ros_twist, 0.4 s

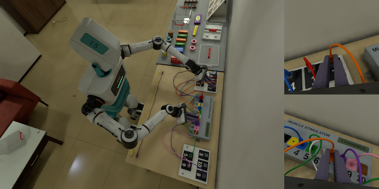R 676 -55 78, 74 19 -64, 24 -97 0, 11. L 767 257 56, 75 -16 -64, -20 -98 0, 11. Base. Camera 594 -500 1129, -28 45 -85, 95 28 -17

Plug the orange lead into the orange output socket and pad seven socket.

right_twist: {linear: {x: -0.006, y: -0.003, z: -0.049}, angular: {x: -0.01, y: 0.07, z: 0.00}}
right_gripper: {position: 0.000}
left_twist: {linear: {x: -0.009, y: 0.003, z: -0.059}, angular: {x: 0.03, y: 0.09, z: 0.00}}
left_gripper: {position: 0.000}
cmd_vel: {linear: {x: 0.000, y: 0.000}, angular: {z: 0.000}}
